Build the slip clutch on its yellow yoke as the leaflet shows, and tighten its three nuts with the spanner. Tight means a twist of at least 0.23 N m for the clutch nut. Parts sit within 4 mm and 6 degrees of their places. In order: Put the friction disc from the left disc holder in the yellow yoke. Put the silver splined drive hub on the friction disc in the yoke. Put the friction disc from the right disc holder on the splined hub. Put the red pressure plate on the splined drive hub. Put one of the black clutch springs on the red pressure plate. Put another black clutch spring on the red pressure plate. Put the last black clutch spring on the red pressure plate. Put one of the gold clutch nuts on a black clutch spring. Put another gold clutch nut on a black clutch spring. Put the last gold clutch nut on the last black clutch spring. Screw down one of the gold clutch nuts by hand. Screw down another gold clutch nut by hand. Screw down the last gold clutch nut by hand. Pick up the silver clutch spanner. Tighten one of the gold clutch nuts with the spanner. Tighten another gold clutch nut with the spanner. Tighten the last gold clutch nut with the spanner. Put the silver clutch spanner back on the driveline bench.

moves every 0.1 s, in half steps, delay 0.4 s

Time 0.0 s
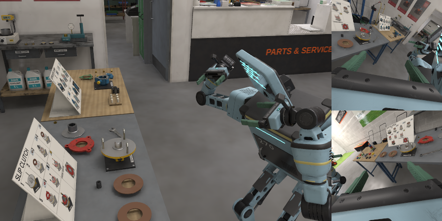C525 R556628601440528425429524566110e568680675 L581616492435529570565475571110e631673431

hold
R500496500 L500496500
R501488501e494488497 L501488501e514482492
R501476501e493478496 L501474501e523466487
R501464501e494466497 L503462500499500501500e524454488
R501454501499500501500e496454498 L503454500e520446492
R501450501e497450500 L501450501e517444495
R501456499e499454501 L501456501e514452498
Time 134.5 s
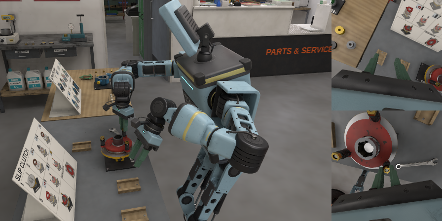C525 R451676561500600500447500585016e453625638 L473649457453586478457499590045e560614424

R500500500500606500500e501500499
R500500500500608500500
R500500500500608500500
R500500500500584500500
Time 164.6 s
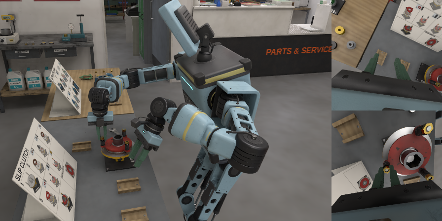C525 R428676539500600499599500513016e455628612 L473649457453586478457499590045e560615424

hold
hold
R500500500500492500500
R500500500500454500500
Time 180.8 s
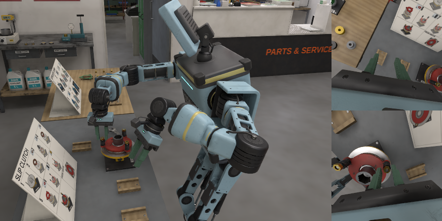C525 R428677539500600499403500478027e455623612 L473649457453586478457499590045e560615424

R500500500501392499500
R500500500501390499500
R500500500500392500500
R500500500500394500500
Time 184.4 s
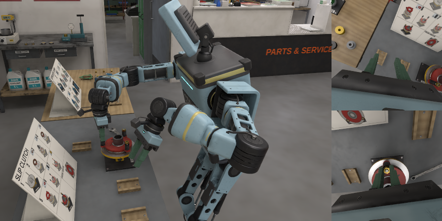C525 R428677539500600499486501599016e455625612 L473649457453586478457499590045e560615424

R500500500500608500500
R500500500500608500500
R500500500500608500500
R500500500500584500500
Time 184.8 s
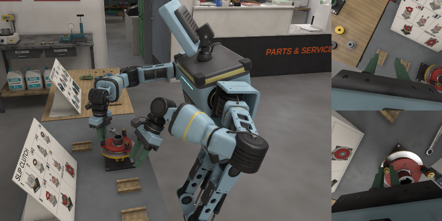C525 R428677539500600499553500585016e455625612 L473649457453586478457499590045e560615424

R500500500500540500500
R500500500500510500500
hold
hold
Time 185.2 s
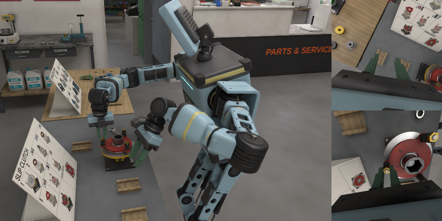C525 R428677539501600499599500517016e455627612 L473649457453586478457499590045e560615424

R500498500501500501511
hold
hold
hold
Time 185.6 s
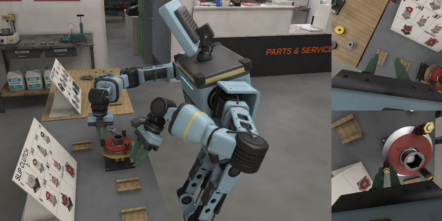C525 R428677539501600499599500512016e455627612 L473649457453586478457499590045e560615424

R500502500499474499500
R500502500499432499500
R500500500500404500500
R500498500500394500500
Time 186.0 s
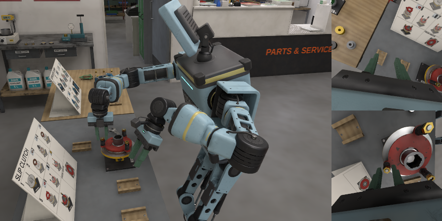C525 R428677539500600500599500512027e455627612 L473649457453586478457499590045e560615424

R500500500500392500500
R499500501500392500500
R500500500500394500500
R500500500500392500500
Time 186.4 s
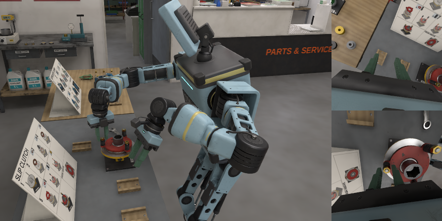C525 R428677539500600499580500560027e455626612 L473649457453586478457499590045e560615424

R500500500500390500500
R500500500500392500500
R500500500500392500500
R500500500500392500500
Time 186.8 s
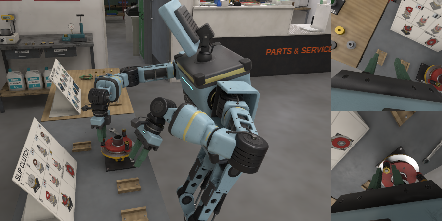C525 R428677539500600499502501600027e455625612 L473649457453586478457499590045e560615424

R500500500500394500500
R500500500500392500500
R500500500501392501500
R500500500501392501500
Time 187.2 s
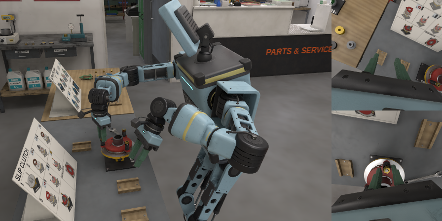C525 R428677539500600499429501571027e455624612 L473649457453586478457499590045e560615424

R500500500501392499500
R500500500501392499500
R500500500500392500500
R500500500500392500500
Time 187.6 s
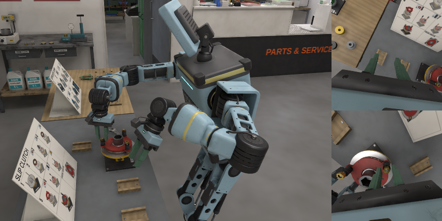C525 R428677539499600499400499498027e455623612 L473649457453586478457499590045e560615424

R499500501501392499500
R500500500501392499500
R500500500501394499500
R500500500500392500500
